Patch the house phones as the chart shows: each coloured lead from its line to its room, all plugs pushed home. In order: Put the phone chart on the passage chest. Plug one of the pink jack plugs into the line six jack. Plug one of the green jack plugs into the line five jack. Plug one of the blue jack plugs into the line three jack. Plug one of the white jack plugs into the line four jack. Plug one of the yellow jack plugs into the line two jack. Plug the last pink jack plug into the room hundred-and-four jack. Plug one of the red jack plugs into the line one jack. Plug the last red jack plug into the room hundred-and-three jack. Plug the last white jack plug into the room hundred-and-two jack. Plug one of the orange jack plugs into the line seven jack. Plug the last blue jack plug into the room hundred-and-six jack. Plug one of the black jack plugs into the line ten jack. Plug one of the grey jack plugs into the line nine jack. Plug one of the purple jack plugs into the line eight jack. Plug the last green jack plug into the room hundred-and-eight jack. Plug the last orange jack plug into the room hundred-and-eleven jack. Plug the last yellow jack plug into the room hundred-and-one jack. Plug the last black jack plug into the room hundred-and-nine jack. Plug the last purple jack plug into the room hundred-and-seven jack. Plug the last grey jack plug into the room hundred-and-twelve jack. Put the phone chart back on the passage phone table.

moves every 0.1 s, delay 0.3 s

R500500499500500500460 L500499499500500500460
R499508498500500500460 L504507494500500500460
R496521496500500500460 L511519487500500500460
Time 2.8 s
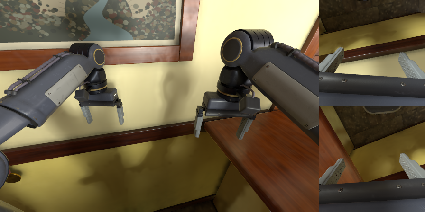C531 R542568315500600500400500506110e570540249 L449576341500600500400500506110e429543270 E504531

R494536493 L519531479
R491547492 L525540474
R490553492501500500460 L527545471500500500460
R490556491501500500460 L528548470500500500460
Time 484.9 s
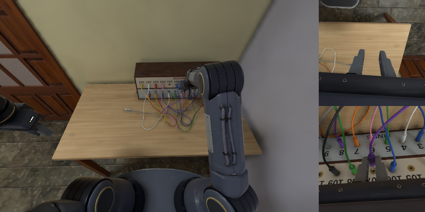C552 R541653402498587550400500497013e538555310 L402600294501599510400500504028e420544212 E500552

R500499504
R500499503
R501499502
hold
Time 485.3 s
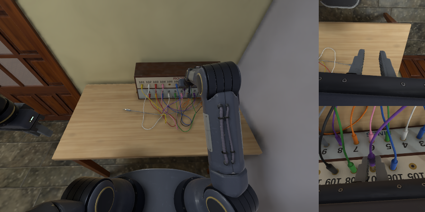C552 R541653404498587550400500497013e538557311 L402600294501599510400500504028e420544212 E500552

hold
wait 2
R501499503
R500499507
R500499510
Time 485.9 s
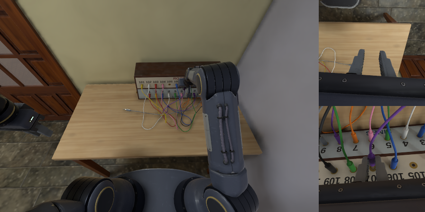C552 R541653406498587550400500497013e538558312 L402600294501599510400500504028e420544212 E500552

R500499512
R500499512
R500498513
R501497515
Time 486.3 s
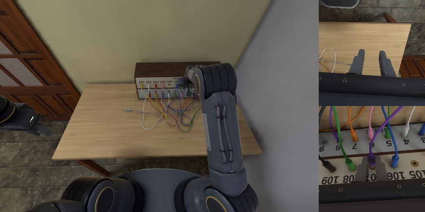C552 R541654408498587549400500497013e537559314 L402600294501599510400500504028e420544212 E500552

R501497513
R501497511
R500497511
R500497512
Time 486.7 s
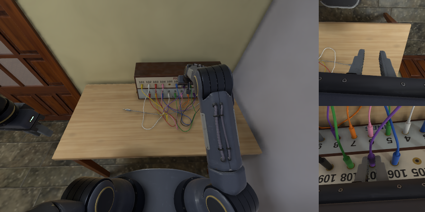C552 R541654412498588548400500497013e537562316 L402600294501599510400500504028e420544212 E500552

hold
hold
hold
R501497506
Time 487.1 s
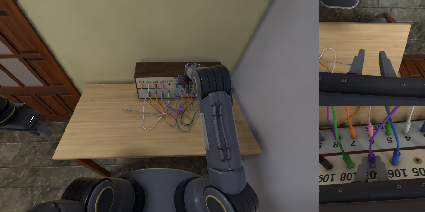C552 R541654412499588547400500497013e537563318 L402600294501599510400500504028e420544213 E500552

R501498503
R501498501
R500498499503500500516
hold
hold
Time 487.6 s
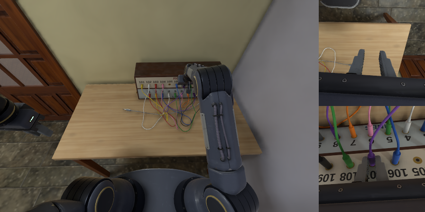C552 R541654412498588548400500497013e537563317 L402600294501599510400500504028e420544212 E500552

hold
hold
hold
hold
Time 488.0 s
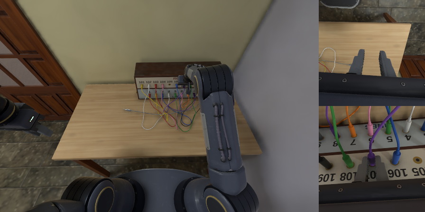C552 R541653412499587550400500497020e537562315 L402600294501599510400500504028e420544212 E500552

hold
R499490490
R494481481500499500500
R479477477500496500500
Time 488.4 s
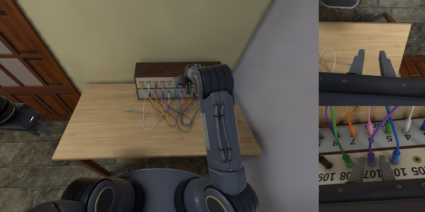C552 R541653412499586550400500497029e537561315 L402600294501599510400500504028e420544212 E500552

R463483478500492500500
R447490481500487500500e483489485
R437495483499482500500
R431498484499476500500
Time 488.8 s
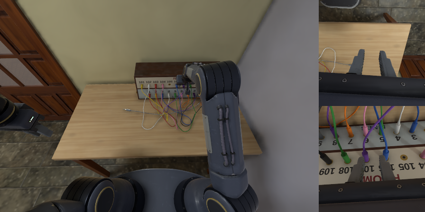C552 R533646404496586550400500491029e535554308 L402600294501599510400500504028e420544212 E500552

R432499484500472500500
R433499483500470500500
R432499482500469501500
R434501483500469501500
